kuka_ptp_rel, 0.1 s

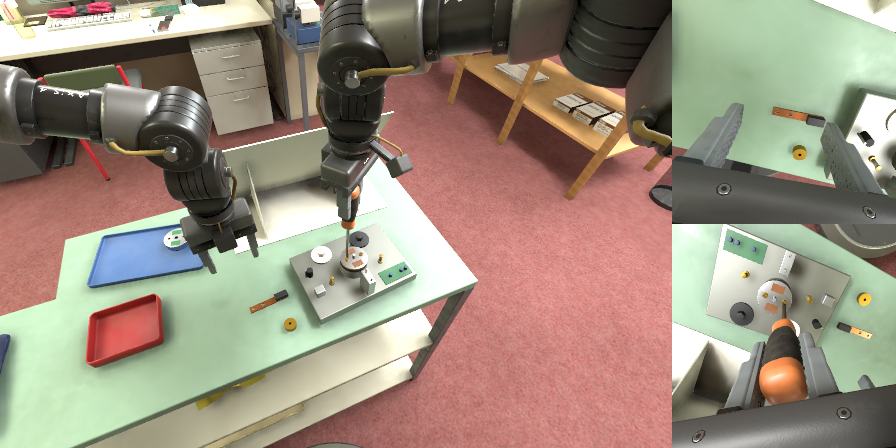R joints 113 -2 -112 85 -69 25 114, 528 -7 239, 0 0 -100, -89 45 0, 29. L joints 102 29 -114 112 -69 3 20, 482 213 132, 0 0 -100, 49 -87 0, 72. Torso joints 716. Base. Camera 128 3 649, 66 2 -76, 3 -100 0

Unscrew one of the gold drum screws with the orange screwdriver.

R: PTP_REL {A1 -0.88, A2 0.20, A3 0.93, A4 0.03, A5 -0.97, A6 -1.03, A7 6.62}
R: GRIP(0.0)
